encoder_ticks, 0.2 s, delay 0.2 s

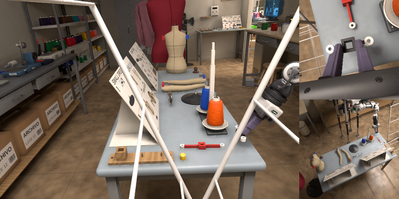R joints -72 80 88 131 117 70 -38, 721 -10 83, 53 -22 -82, -39 -92 0, 23. Torso joints 603. Base. Camera 1159 506 467, -22 -90 -38, -96 27 -8
1233,2953,3049,3533,3383,2842,1618,23,603,0,0,2048

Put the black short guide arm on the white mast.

1327,3042,2904,3528,3259,2931,1539,0,603,0,0,2048
